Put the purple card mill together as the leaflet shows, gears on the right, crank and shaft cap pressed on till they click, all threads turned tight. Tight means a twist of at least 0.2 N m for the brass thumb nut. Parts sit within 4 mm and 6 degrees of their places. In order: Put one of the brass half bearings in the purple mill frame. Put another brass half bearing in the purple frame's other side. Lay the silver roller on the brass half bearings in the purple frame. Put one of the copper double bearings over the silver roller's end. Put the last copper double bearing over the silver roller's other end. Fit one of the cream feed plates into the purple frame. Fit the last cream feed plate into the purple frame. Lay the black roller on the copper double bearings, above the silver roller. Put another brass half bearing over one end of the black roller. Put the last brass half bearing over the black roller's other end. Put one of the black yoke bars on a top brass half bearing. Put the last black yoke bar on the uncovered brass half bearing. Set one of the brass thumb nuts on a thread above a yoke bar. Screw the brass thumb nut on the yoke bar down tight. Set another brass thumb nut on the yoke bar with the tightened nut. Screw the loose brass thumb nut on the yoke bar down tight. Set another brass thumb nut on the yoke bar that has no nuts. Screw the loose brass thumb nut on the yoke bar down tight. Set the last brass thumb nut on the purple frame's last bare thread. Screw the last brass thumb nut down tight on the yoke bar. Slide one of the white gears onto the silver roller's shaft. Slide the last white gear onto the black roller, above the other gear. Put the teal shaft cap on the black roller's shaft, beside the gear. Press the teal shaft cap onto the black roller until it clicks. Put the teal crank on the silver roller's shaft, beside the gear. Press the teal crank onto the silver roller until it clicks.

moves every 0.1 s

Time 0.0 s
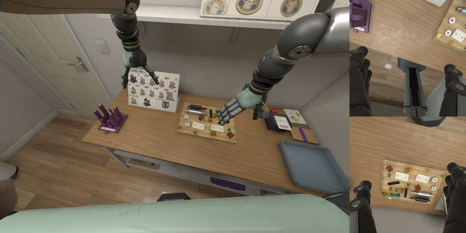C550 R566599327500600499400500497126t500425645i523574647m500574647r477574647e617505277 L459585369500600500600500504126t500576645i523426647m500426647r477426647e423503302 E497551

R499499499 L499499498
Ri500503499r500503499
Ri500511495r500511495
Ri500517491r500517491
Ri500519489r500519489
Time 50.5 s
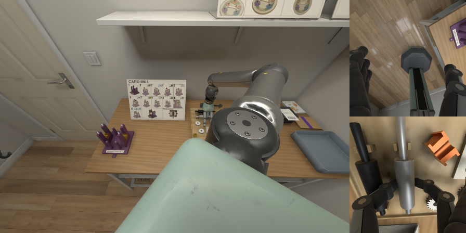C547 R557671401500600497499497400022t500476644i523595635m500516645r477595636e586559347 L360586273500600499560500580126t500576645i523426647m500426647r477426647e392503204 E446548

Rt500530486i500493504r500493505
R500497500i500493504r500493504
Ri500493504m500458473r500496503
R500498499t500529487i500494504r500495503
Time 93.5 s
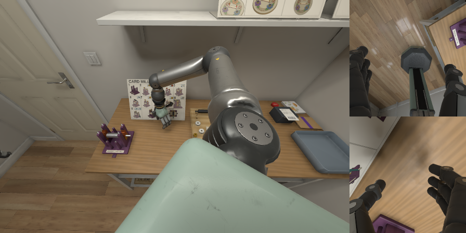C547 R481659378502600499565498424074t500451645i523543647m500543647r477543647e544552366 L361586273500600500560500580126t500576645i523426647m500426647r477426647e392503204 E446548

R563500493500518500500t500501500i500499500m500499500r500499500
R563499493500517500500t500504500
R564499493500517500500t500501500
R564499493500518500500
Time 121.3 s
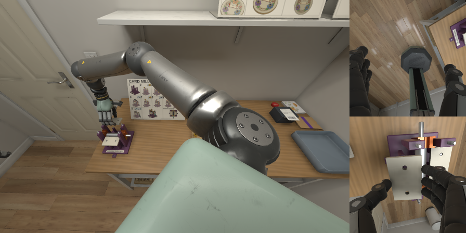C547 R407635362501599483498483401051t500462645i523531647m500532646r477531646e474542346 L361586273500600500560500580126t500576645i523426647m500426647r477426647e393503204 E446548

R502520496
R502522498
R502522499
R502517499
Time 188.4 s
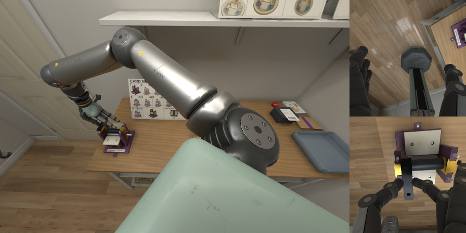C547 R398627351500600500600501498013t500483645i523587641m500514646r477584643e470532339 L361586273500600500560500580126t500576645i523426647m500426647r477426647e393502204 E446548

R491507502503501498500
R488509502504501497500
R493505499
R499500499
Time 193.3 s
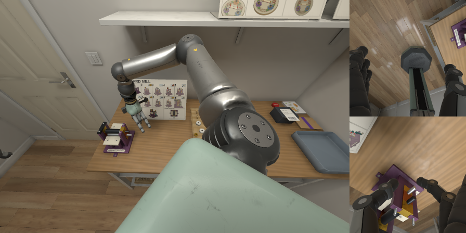C547 R445639366497600498567501426031t500475645i523599632m500523647r477600631e514542365 L361587273500600500560500580126t500576645i523426647m500426647r477426647e393502204 E446548

R558518515500526499500r500503497
R557519515500526499500i500502498
R557519515500525499500e548512501
R556518515500525499500e548511498
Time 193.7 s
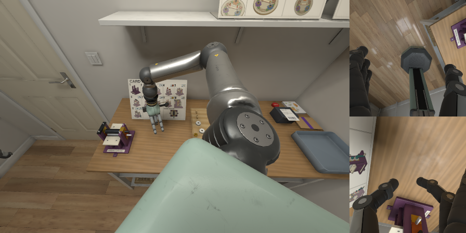C547 R469648373497600500533501406031t500475645i523597634m500523647r477601631e537548367 L361587273500600499560500580126t500576645i523426647m500426647r477426647e393503204 E446548

R556518515500526500500i500505496r500503497e548511494
R557518514501526499500
R558516515501526499500
R558513515500526500500
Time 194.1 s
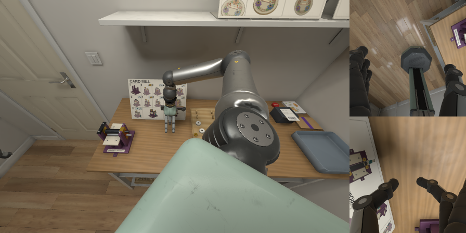C547 R494656380498600501494501400031t500475645i523601631m500523647r477600631e558554363 L361586273500600499560500580126t500576645i523426647m500426647r477426647e393502204 E446548

R559511515500526500500i500502498
R559507516500526499500
R559504516500526499500
R560502516500526499500i500502498
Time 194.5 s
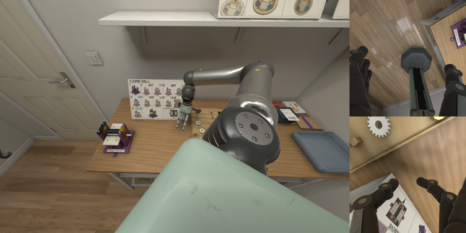C547 R520660387499600501455500411031t500475645i523600631m500523647r477600631e577559353 L361586273500600499560500580126t500576645i523426647m500426647r477426647e392503204 E446548

R559500515500526500500i500503497
R559499515500526500500
R560498516500526499500
R560498516500525499500
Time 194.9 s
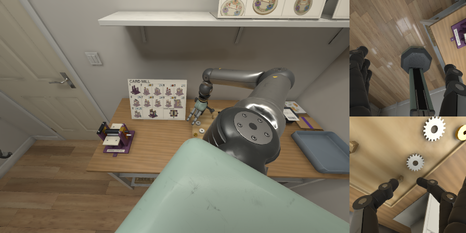C547 R546660395499600501424500435031t500475645i523601631m500523647r477600631e590561343 L361586273500600500560500580126t500576645i523426647m500426647r477426647e392503205 E446548

R560499516500526499500
R559499515500526499500
R559499515500526500500e506495494
R559499515500525500500e502494498
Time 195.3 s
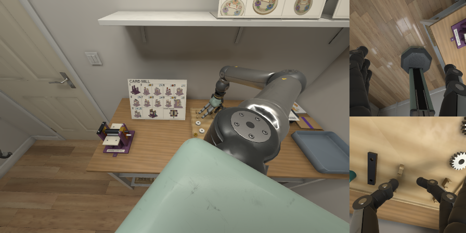C547 R572660402499600500405499470031t500475645i523601631m500523647r477600631e595560338 L360586273500600499560500580126t500576645i523426647m500426647r477426647e392503205 E446548

R556498515500523499500e497497503
R545498512501519499500e497499505
R530498508501513499500
R516499503500507499500
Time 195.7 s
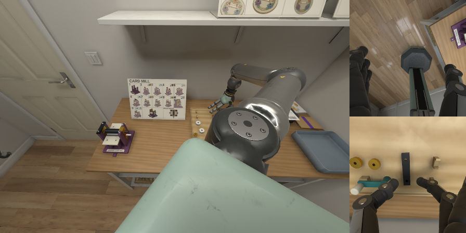C547 R590659407499600500400499495031t500475645i523601631m500523647r477600631e594558339 L360586273500600499560500580126t500576645i523426647m500426647r477426647e392502205 E446548

hold
R500499498
hold
hold
hold
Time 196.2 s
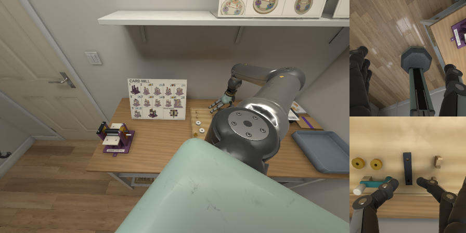C547 R590659407500600500400500495031t500475645i523601631m500523647r477600631e594558339 L360586273500600499560500580126t500576645i523426647m500426647r477426647e392502205 E446548

R499499499
R498498499
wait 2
R500499498
hold
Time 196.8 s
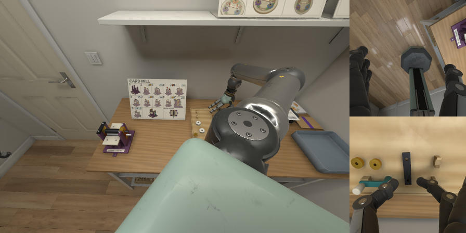C547 R589659407500600500400500495031t500475645i523601631m500523647r477600631e594558339 L360586273500600499560500580126t500576645i523426647m500426647r477426647e392502205 E446548

R500504498
R500512499
R500517500501501500500
R500517499
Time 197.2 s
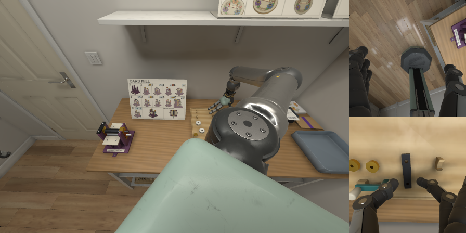C547 R589664407500600500400500496031t500475645i523601631m500523647r477600631e592559340 L360586273500600499560500580126t500576645i523426647m500426647r477426647e392502205 E446548

R500515499
R500513499
R500511498
R500511498
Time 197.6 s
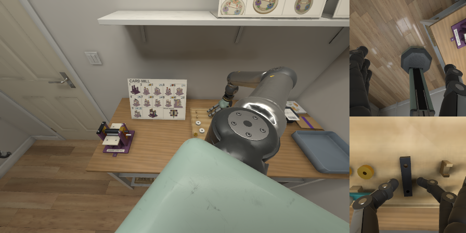C547 R589671407500600500400500496031t500475645i523601631m500523647r477600631e590560342 L360586273500600499560500580126t500576645i523426647m500426647r477426647e392502205 E446548

R500508499
hold
hold
Rm500502501
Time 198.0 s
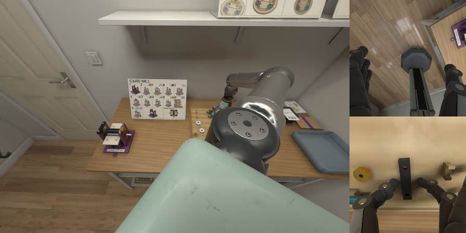C547 R589673408500600500400500496030t500475645i523601631m500522646r477600631e590560344 L360586273500600500560500580126t500576645i523426647m500426647r477426647e393502205 E446548

hold
Rt500504500i500502498m500497500r500502498
Rt500505500m500496500
hold
